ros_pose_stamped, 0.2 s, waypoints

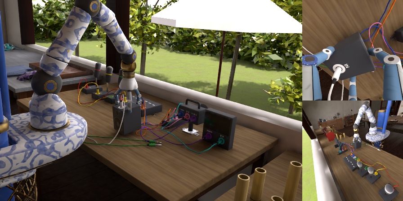R 470 3 895, 0 -2 -100, 44 -90 2, 94, tips 0 -59 147, 43 24 147, -49 29 147. Base. Camera -416 -1059 1376, 67 68 -31, 72 -69 5
pose: {position: {x: 0.4698, y: 0.0028, z: 0.8952}, orientation: {x: 0.974, y: 0.227, z: -0.001, w: 0.011}}
gripper: {position: 0.0936}
thumb: {thumb_x: 0.0000, thumb_y: -0.0585, thumb_z: 0.1472}
index: {index_x: 0.0432, index_y: 0.0242, index_z: 0.1473}
middle: {middle_x: -0.0487, middle_y: 0.0285, middle_z: 0.1470}
base: {forward: 0.0000, left: 0.0000, turn_left: 0.000}

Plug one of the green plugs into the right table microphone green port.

pose: {position: {x: 0.4637, y: 0.0211, z: 0.8960}, orientation: {x: 0.967, y: 0.256, z: -0.001, w: 0.002}}
gripper: {position: 0.0787}
thumb: {thumb_x: 0.0000, thumb_y: -0.0374, thumb_z: 0.1461}
index: {index_x: 0.0229, index_y: 0.0147, index_z: 0.1432}
middle: {middle_x: -0.0224, middle_y: 0.0060, middle_z: 0.1410}
